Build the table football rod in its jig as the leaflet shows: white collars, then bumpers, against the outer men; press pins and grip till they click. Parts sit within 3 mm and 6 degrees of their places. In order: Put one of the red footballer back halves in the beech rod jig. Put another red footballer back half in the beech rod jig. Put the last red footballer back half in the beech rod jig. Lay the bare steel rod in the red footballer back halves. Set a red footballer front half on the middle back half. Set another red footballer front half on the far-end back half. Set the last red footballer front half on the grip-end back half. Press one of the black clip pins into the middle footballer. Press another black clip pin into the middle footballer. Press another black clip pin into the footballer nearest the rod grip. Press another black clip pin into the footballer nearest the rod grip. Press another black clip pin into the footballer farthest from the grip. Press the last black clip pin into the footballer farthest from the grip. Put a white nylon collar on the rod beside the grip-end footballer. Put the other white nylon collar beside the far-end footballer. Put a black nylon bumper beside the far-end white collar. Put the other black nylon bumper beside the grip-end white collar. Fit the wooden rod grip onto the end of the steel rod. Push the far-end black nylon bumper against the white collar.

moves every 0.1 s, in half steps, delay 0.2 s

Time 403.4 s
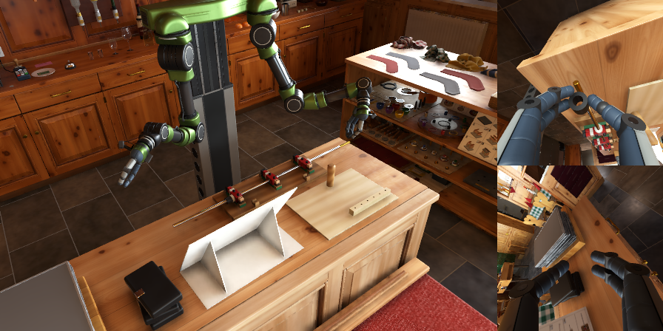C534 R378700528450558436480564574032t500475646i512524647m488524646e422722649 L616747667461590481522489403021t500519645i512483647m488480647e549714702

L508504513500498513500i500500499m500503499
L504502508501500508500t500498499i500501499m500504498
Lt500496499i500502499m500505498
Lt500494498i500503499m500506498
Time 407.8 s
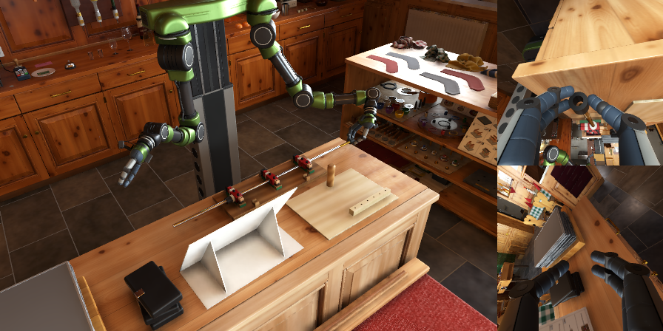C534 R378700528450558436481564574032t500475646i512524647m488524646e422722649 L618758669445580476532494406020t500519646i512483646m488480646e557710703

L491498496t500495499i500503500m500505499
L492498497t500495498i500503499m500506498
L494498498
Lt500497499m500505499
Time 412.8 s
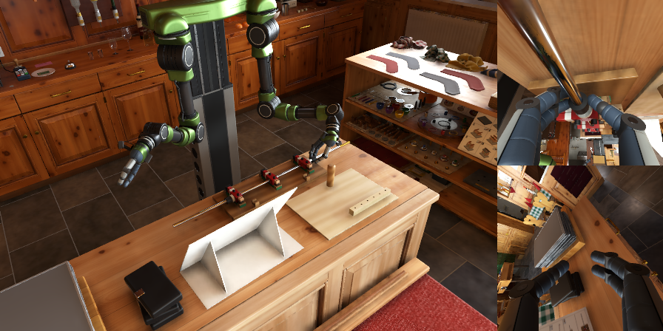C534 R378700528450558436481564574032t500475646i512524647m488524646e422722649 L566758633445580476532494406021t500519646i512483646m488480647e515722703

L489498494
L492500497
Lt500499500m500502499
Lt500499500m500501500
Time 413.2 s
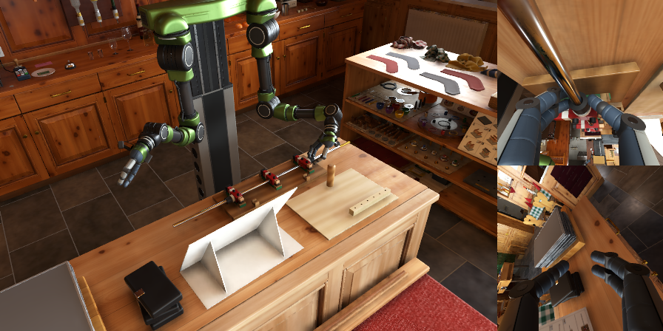C534 R378701528450558436481564574032t500475646i512524647m488524646e422722649 L564758631445580476532494406021t500519646i512483646m488480647e514723703

Lt500501500i500499500m500499500
Lt500502500i500497500m500498500
Lt500504500i500496500m500496500
Lt500505500i500495500m500495500
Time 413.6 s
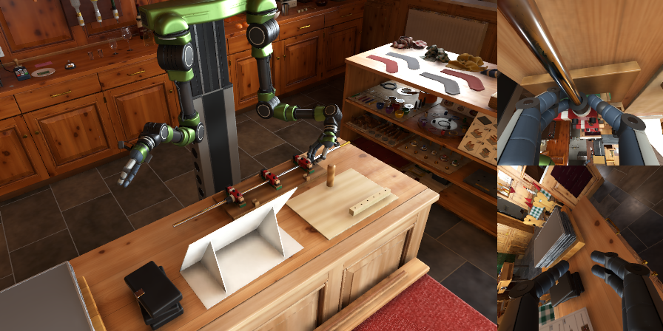C534 R378700528450558436481564574032t500475646i512524647m488524646e422722649 L564758631445580476532494406022t500519646i512482646m488479647e514723703

Lt500508500i500493501m500494500
Li500494500
L499498502m500498499
hold
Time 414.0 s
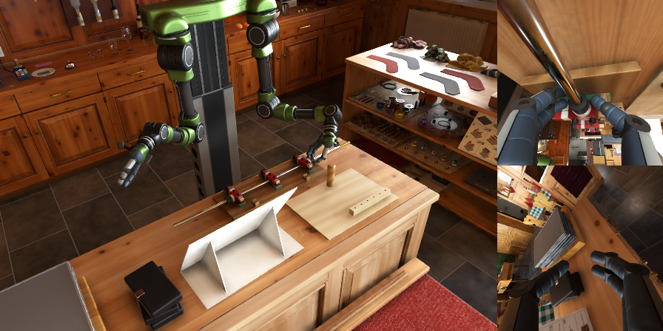C534 R378700528450558436481564574032t500475646i512524647m488524646e422722649 L564758631445580476532494406035t500526646i512476647m488473647e514723703

L499496502i500499500
L499488502
L499476502
L499464502
L499456502
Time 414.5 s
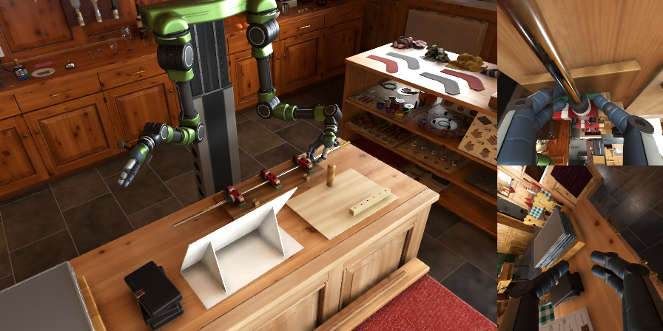C534 R378700528450558436481564574032t500475646i512524647m488524646e422722649 L564757631445580476533494406039t500529646i512473646m488472646e514723703

L499462502
L499474502
L499486502
hold
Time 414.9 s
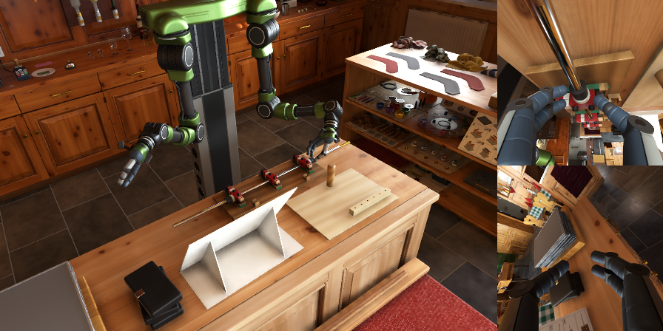C534 R378700528450558436481564574032t500475646i512524647m488524646e422722649 L564751631445580476533493406039t500529646i512473646m488472646e515722703

hold
hold
L500498503
hold
hold
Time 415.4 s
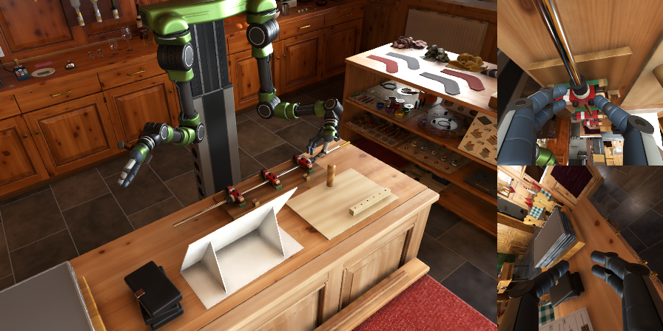C534 R378700528450558436481564574032t500475646i512524647m488524646e422722649 L564750631445580476532494406039t500529646i512473646m488472646e515722703

hold
L498490499499500494500
L498482493501498486500t500504499i500495500m500496500
L496472485504498471500t500505499i500494500m500495500
L493464475506496455500t500505500
L492456464506496438500
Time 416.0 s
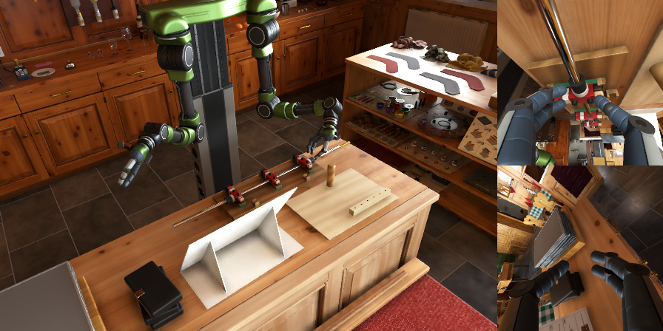C534 R378700528450558436481564574032t500475646i512524647m488524646e422722649 L564748630449582476533492406043t500531645i512471646m488471646e514722703

L489450454506496422500
L488450449504498414500
L489458444505502409500
L488468442505506409500
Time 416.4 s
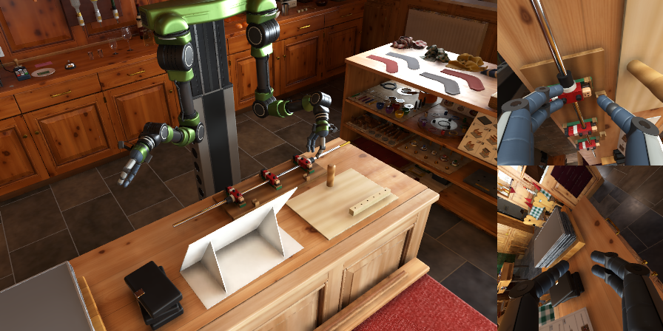C534 R378700528450558436481564574032t500475646i512524647m488524646e422722649 L563742624480596479530485406050t500534646i512467646m488468646e510723706

L491478441506510408500
L491488441506514408500
L493496442508518409500
L494506444509522410500
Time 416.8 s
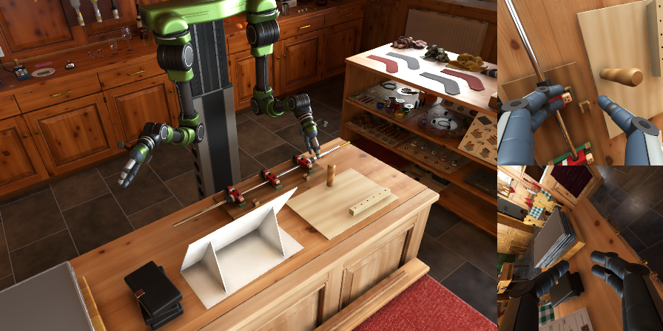C534 R378701528450558436481564574032t500475646i512524647m488524646e422722649 L563738614529594482517477404050t500534646i512467646m488468646e507722711

L496514445511524411500
L496524448516526415500
L497532453518526421500
L500536460517526433500
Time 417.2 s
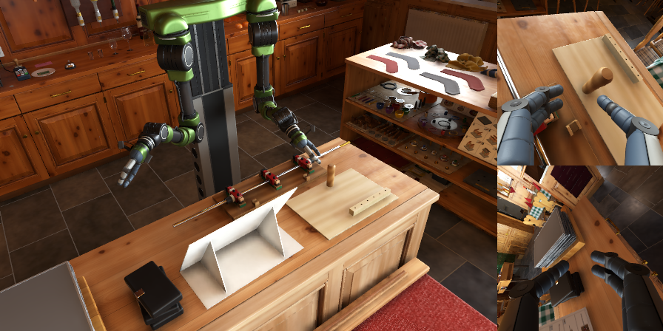C534 R378701528450558436481564574032t500475646i512524647m488524646e422722649 L563739605569570482495480402050t500534646i512467646m488468646e508722715

L504536468516522445500
L509532477512516464500
L512524487508510479500
L513516492506506489500
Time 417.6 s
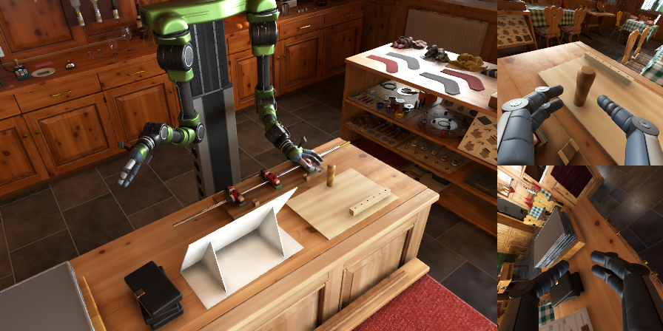C534 R378701528450558436481564574032t500475646i512524647m488524646e422722649 L564744598587543477477495403050t500534646i512467646m488468646e510722714

L511510498
L507506500
hold
hold
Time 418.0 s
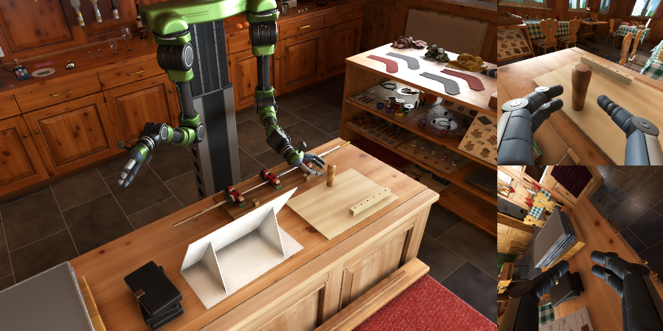C534 R378701528450558436481564574032t500475646i512524647m488524646e422722649 L566746596589538475473500404050t500534646i512467646m488468646e510722713

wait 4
L514504498
L526510495
L538514493
L539514491
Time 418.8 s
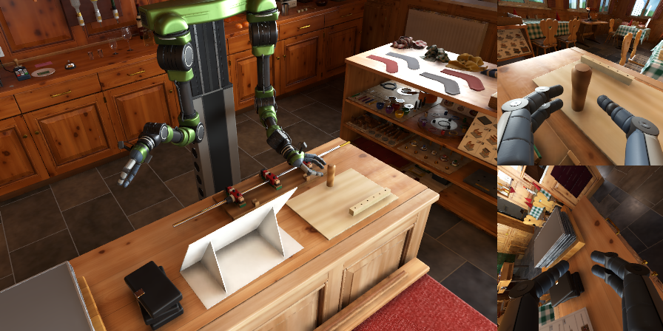C534 R378701528450558436481564574032t500475646i512524647m488524646e422722649 L567747596589538475473500404050t500534646i512467646m488468646e510722712

L536514492
L531512495
L522508497
L514504498t500496500i500504500m500504500
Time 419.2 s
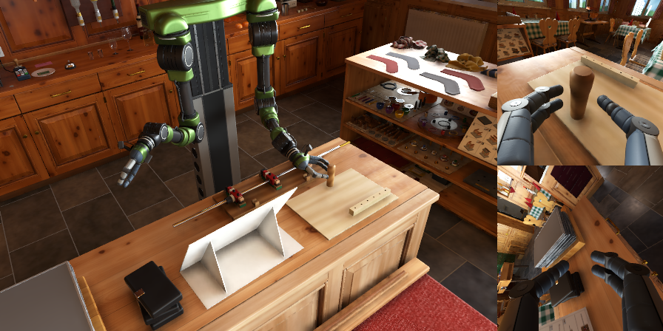C534 R378701528450558436481564574032t500475646i512524647m488524646e422722649 L573749594589538475473500404050t500534646i512467646m488468646e510723709

Lt500495500m500505500
Lt500495500i500505500
Lt500495500i500505500m500505500
L500500503t500495500i500504500m500505500
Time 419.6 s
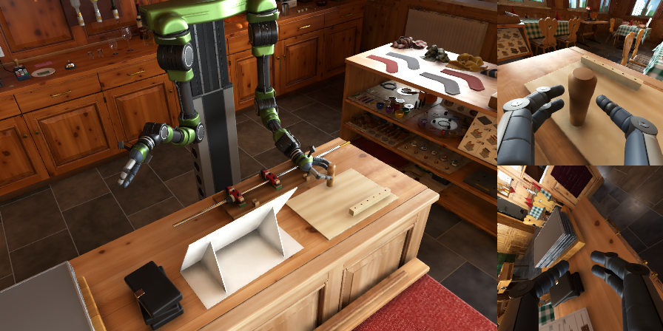C534 R378701528450558436481564574032t500475646i512524647m488524646e422722649 L576751594589538475473500404045t500532646i512470646m488470646e510723708

Lt500494500i500504500
Lt500494500i500504500m500504500
Lt500494500i500504500m500504500
Lt500494500i500504500m500504500
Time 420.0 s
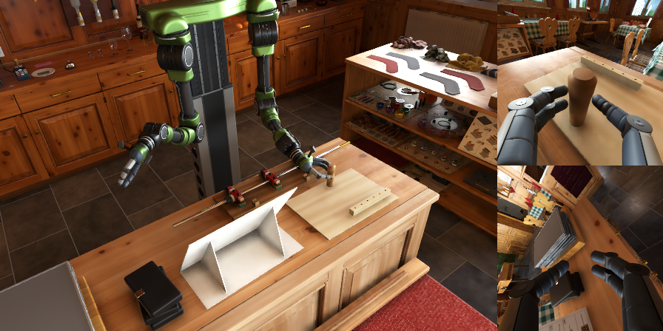C534 R378701528450558436481564574032t500475646i512524647m488524646e422722649 L576751594589538475473500404033t500525646i512475646m488476646e510723708

Lt500499499i500499500m500500501
Lt500484493i500512496m500512496
Lt500470484i500524491m500524490
Lt500462476i500533485m500533484
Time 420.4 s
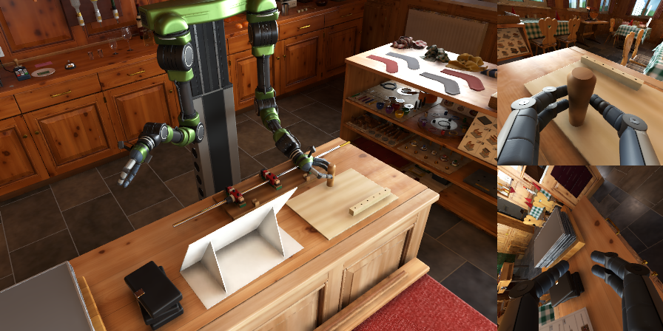C534 R378701528450558436481564574032t500475646i512524647m488524646e422722649 L576751594589538475473500404028t500521646i512476647m488477647e510723708

Lt500465478
Lt500466480i500533485m500533484
Lt500467481
hold
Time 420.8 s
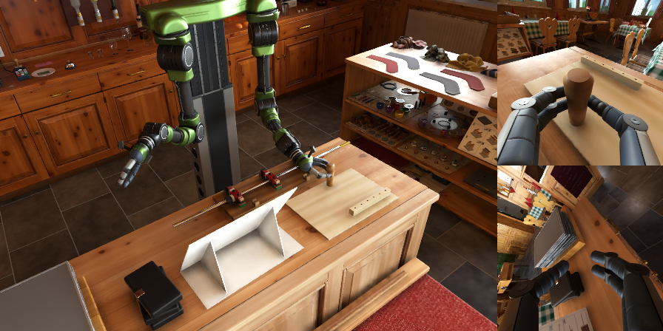C534 R378701528450558436481564574032t500475646i512524647m488524646e422722649 L576751594589538475473500404022t500516643i512477646m488478646e510723708

hold
R508500506502498497500 L502486504500498500500
R523504509506494492500 L507476510499496504500
R545518516513488482500 L525468531498486513500
R565534523519482474500 L545468553495474526500
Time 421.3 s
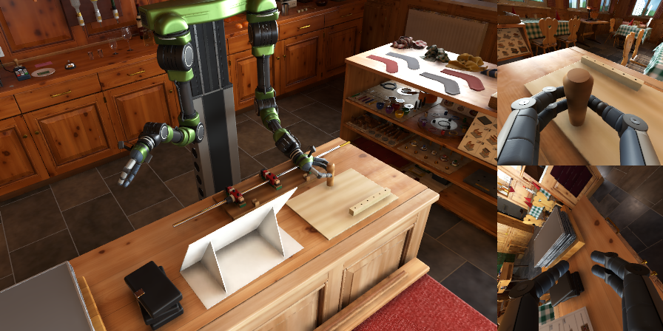C534 R378701528450559436481564575032t500475646i512524647m488524646e422722649 L576750594589538476474500403022t500516643i512477646m488478646e510723708

R591554532528476466500 L571468582495460541500
R611568538535470459500 L587472604494450552500
R625578540542466457500 L598472617490446560500t500468482i500534484m500534483
R629582541548462456500 L600472624489446562500
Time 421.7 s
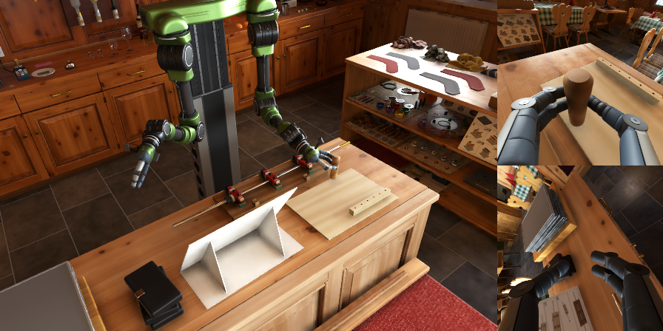C534 R390707532466572440482558580032t500475646i512524647m488524646e422722651 L584745603585551488489495401022t500516643i512477646m488478646e510723709

R629586541551460458500 L600468627485448561500
R629588541553458459500 L599466628483450560500
R629590541556456462500 L600468631483452557500
R626590541557454463500 L601476632483454557500
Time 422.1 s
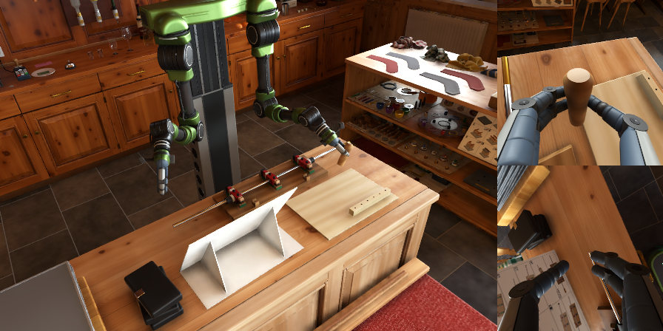C534 R411721538496590457476541588032t500475646i512524647m488524646e422722651 L600742623563577506521490403022t500517643i512477646m488478646e511723705

R620586539559454467500 L601496632485458561500
R611582538559456471500 L602518628488464566500
R598572533552460476500 L600546621492470574500
R581562528546466482500 L594568612496474579500
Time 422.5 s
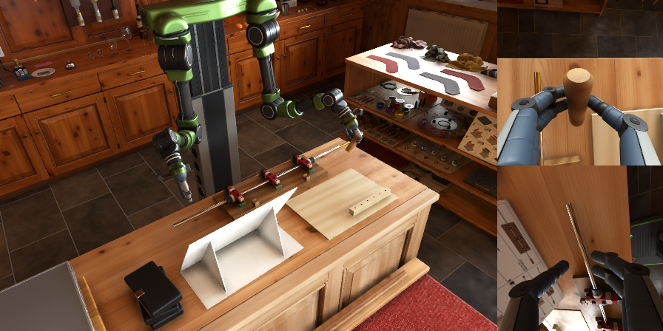C534 R432736545521597490460518590032t500475646i512524647m488524646e420723646 L615740644532594510548493412022t500517643i512477646m488478646e520722698

R557548520532476487500 L582576598498480580500t500469483
R536536515520486493500 L567574584497484578500
R520522510511494496500 L547558567496488569500
R510514507 L530542554496490559500
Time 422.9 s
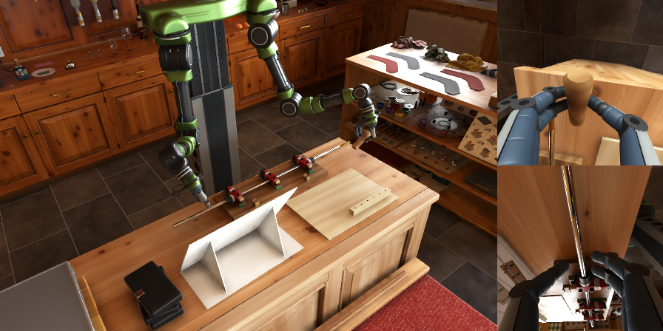C534 R445746550530594518445502584032t500475646i512524647m488524646e420722637 L629751661488599509558514420022t500517643i512478646m488478646e543716695

R502508504501498498500 L516526539498494543500
L505516526499496529500
L501510516498498516500
L500506510498498509500
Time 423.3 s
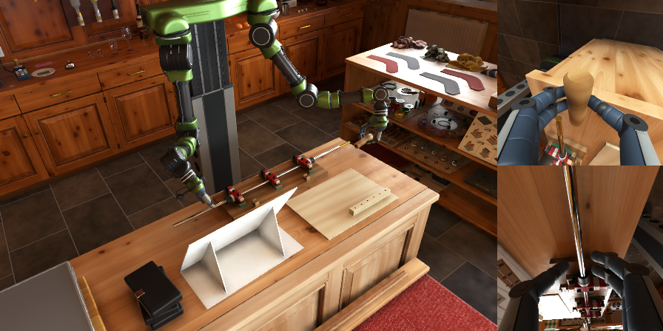C534 R447749551531593521443500582032t500475646i512524647m488524646e420722636 L634758669456590506555531422022t500517643i512478646m488478646e562707695

hold
L499502502
Lt500469484i500534483m500534482
hold
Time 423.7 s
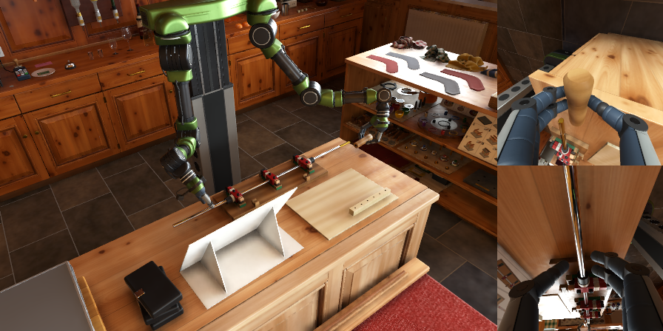C534 R447749551531593521443500582032t500475646i512524647m488524646e420722636 L634759671451587504554534423022t500517643i512478646m488478646e566704696

hold
hold
hold
hold
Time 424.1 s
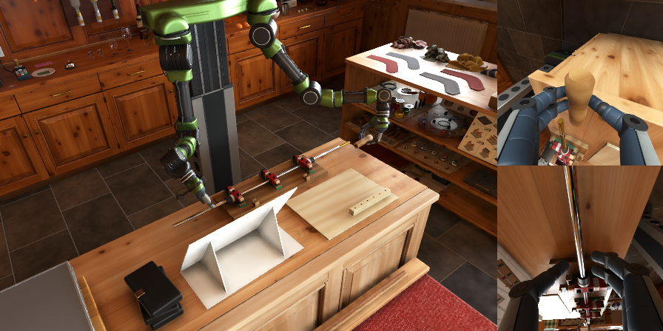C534 R447749551531593521443500582032t500475646i512524647m488524646e420722636 L634760670451587504554534423022t500518643i512478646m488479646e567704696

hold
L497496500
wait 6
R502512504501500498500
R504522508
R507530510
R508530509
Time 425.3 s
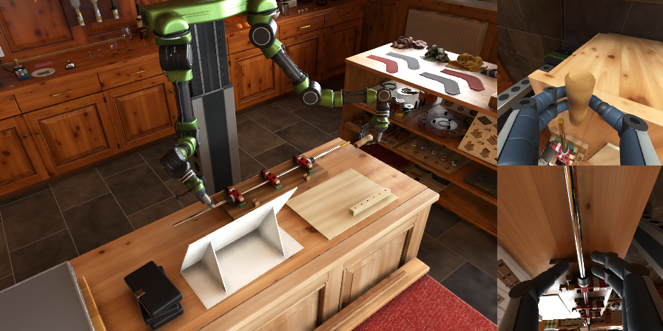C534 R447749551531593521443500582032t500475646i512524647m488524646e420722636 L634760670451587504554534423022t500518644i512479646m488479646e566704696

R507528508
R505522506
R504516505 L497498500
R502510504t500505500i500496500m500496500
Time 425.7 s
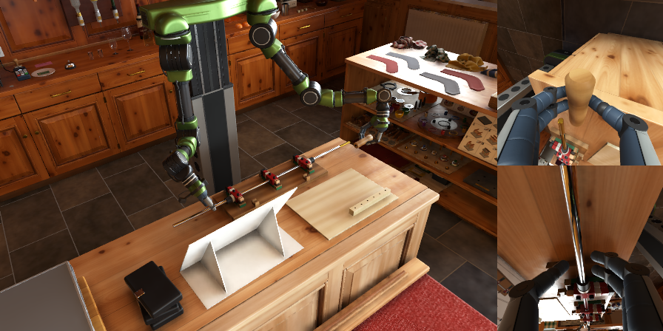C534 R449754552531593522443500582032t500475646i512524647m488524646e420723639 L634760670451587504554534423022t500518644i512479646m488479646e566704696

Ri500495500
Rt500505500i500495500m500496500
Rt500505500i500495500m500496500
R497500500t500505500i500495500m500496500
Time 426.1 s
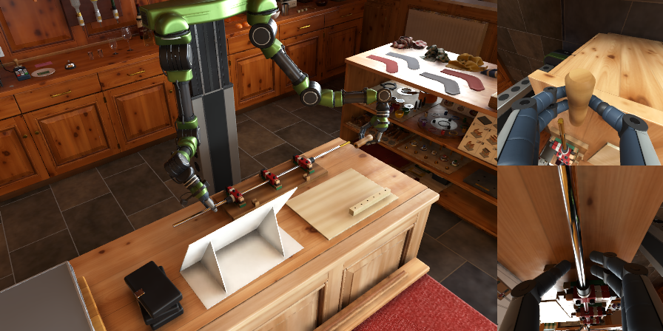C534 R450756553531593522443500582026t500478646i512521647m488521646e420723640 L634760670451587504554534423022t500518644i512479646m488479646e566704696

Rt500505500i500495500m500496500
Rt500505500i500495500m500496500
Rt500505500i500495500m500496500
Rt500501500i500494500m500496500
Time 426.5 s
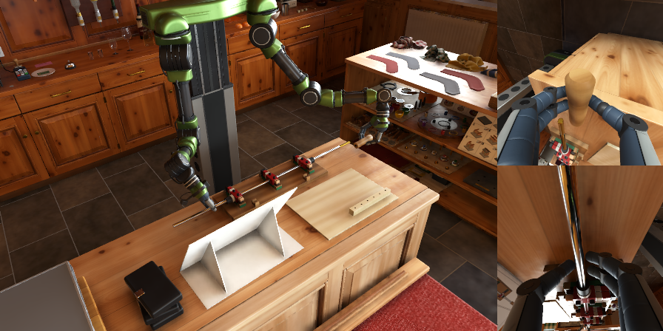C534 R450756553531593522443500582015t500484646i512516647m488517646e420723640 L634760670451587504554534423022t500518644i512479646m488479646e566704696

Rt500500499i500499499m500496500
Ri500500499m500495500
Rt500502499i500497499m500500499
Rt500517492i500485494m500490495 Lt500468484
Rt500531482i500474488m500478489
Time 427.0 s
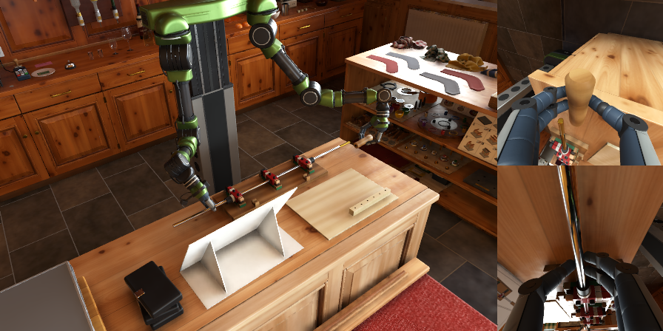C534 R450756553531593522443500582011t500485646i512513647m488512647e420723640 L634760670451587504554534423022t500518644i512479646m488479646e566704696

Rt500539473i500467481m500471483
Rt500536475m500471484
hold
Rt500535476m500471484
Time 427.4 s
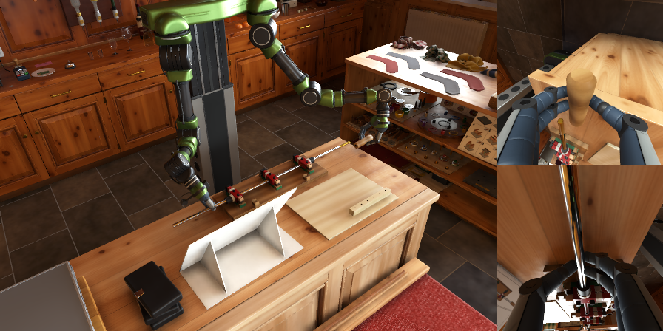C534 R450756553531593522443500582006t500489644i512512647m488511645e420723640 L634760670451587504554534423022t500519644i512479645m488480645e566704696

hold
hold
hold
hold
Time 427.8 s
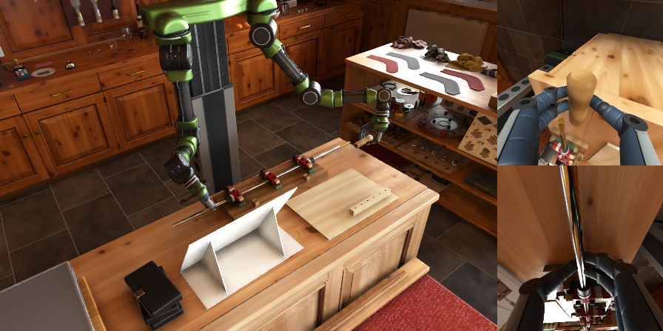C534 R450756553531592522443500582006t500489644i512512647m488511645e420723640 L634760670451587504554534423022t500519644i512480645m488480645e566704696

R496498499
hold
hold
L493494510499500502500
L488492516
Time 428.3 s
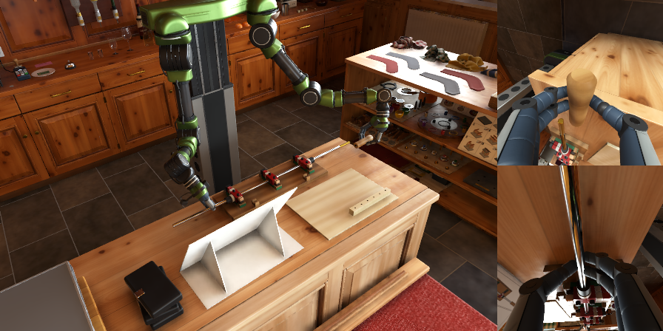C534 R450756553531592522443500582006t500489644i512512647m488511645e420723640 L634760670451587504554534423022t500519644i512480645m488480645e566704696

Rt500535477i500466480 L482490524498500503500
L479490529496500505500
L475490527
L476490522498500506500
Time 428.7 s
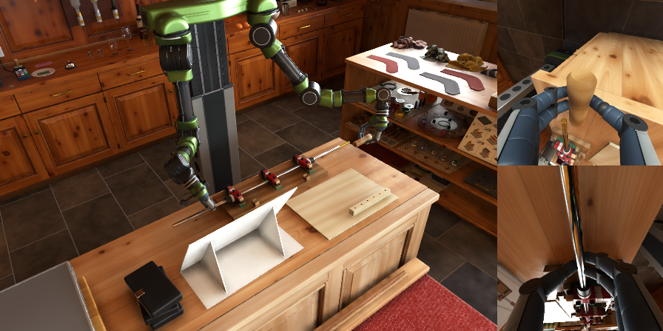C534 R450756553531592522443500582006t500489644i512512647m488511645e420723640 L633759672451587504553534422022t500519644i512480645m488480645e565705697

L476492509
L476494502
L478496496
L482496494
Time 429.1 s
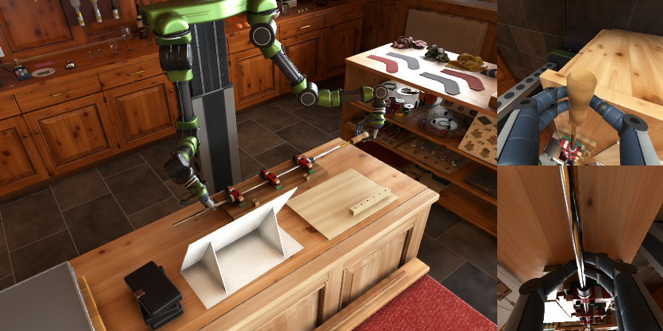C534 R450756553531592522443500582005t500489644i512512647m488511645e420723640 L629758676448586503553534422022t500519644i512480645m488480645e563706699

L485498494
L488498493
L489498494
L491498496
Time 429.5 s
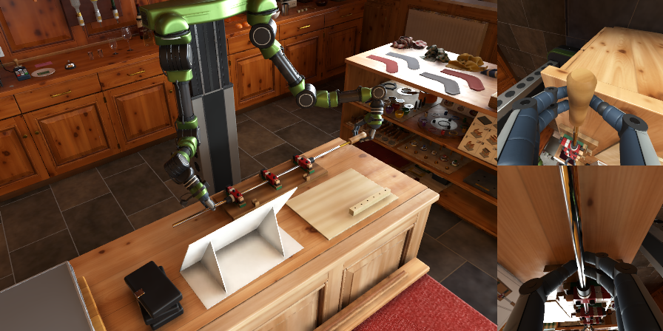C534 R450756553531592522443500582005t500489644i512512647m488511645e420723640 L627757675448585503552534422022t500519644i512480645m488480645e561708699

L492498497
hold
hold
hold
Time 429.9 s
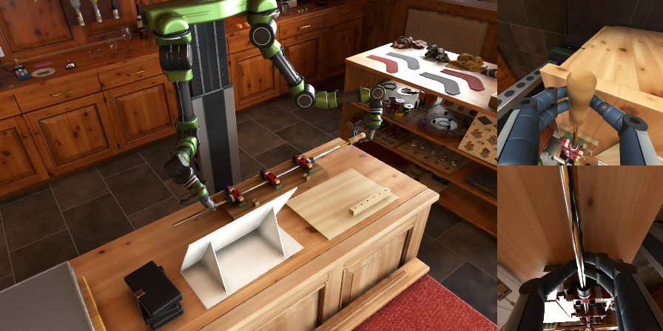C534 R450756553531592522443500582005t500489644i512512647m488511645e420723640 L625758674448585503552535422022t500519644i512480645m488480645e560708698

L488496493
L475496487
L464498478
L456498472
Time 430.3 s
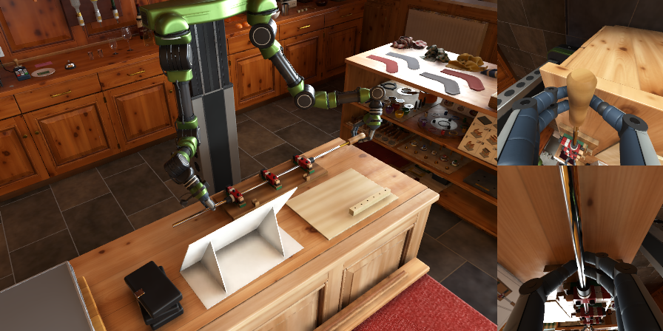C534 R450756553531592522443500582005t500489644i512512647m488511645e420723640 L625757673448585503552535422022t500519644i512480645m488480645e559709698

Rt500534478i500466479m500470483 L454498471
L454498471
L459498475
L465498479
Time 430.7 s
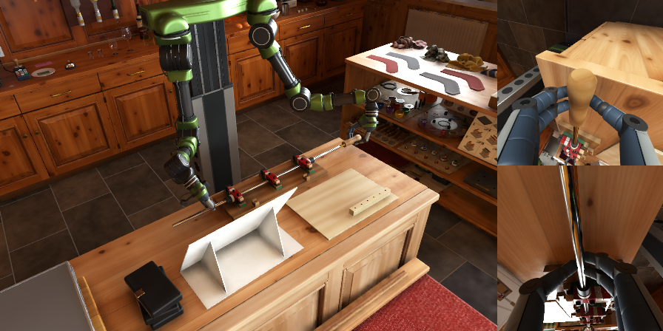C534 R450756553531592522443500582005t500489644i512511647m488511645e420723640 L618757669448585503552535422022t500519644i512480645m488480645e554712697

L474498485
R499498502 L480498490
R502498504 L486500492
R504498505 L489500494
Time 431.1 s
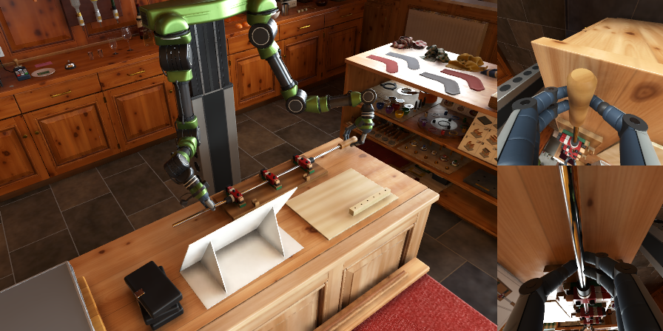C534 R450756553531592522443500582005t500489644i512511647m488511645e420723640 L613757665448585503552535422022t500519644i512480645m488480645e549714697

hold
R504500505 L491500496
R504500505
hold
hold
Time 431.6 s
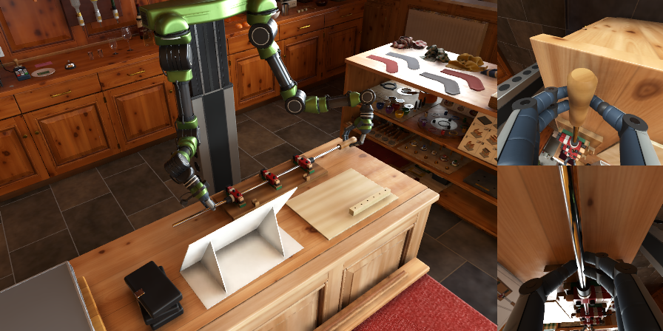C534 R450756553531593521443500582005t500489644i512511647m488511645e420723640 L612757665448585503553534422022t500519644i512480645m488480645e548714697

R505500506 L488500496
R507500508 L486500495
R508500509 L485502494
R510500510 L486500492
hold
Rt500536475i500468481m500471484 Lt500463477i500528488m500528488
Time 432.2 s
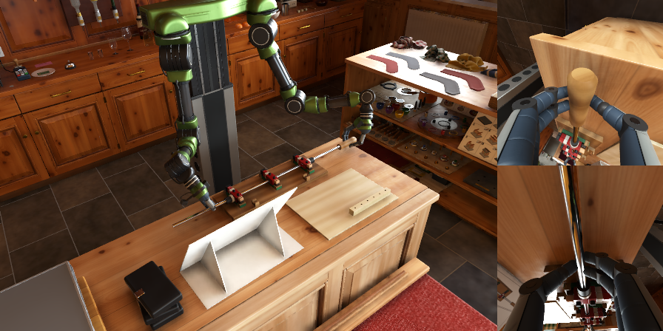C534 R450756553531593521443500582005t500489644i512511647m488511645e420723640 L612757665448586503553534422022t500519644i512480645m488481645e548714697

R510500510
L485502494
hold
hold
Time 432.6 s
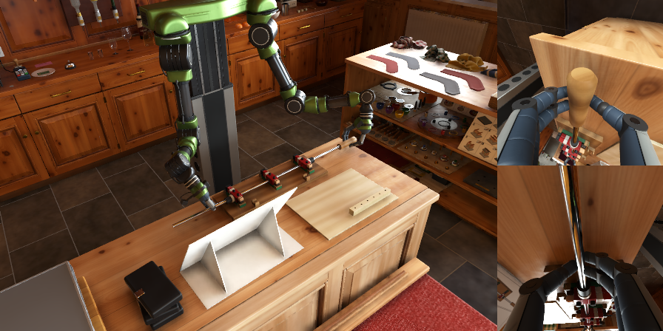C534 R450756553531593521443500582005t500489644i512512647m488511645e420723640 L612757664449586503553534422022t500518644i512480645m488480645e548714696

R504500508 L488500496
R499498504 L490498497
R494498501 L494498501
R493496500 L499498502
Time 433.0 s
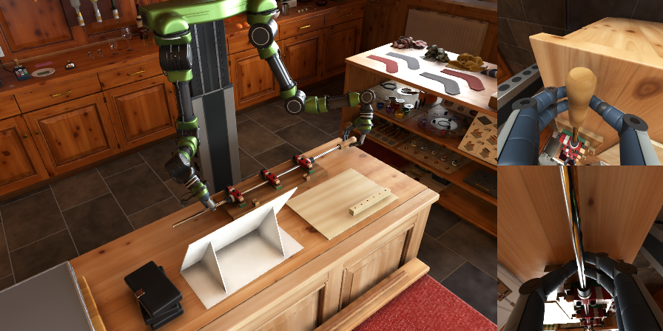C534 R450756553531593521443500582005t500489643i512512647m488511645e420723640 L612757664448586503552534422021t500518643i512479645m488479645e548714697

R493496500
L499496504
R494498498 L499496504
hold
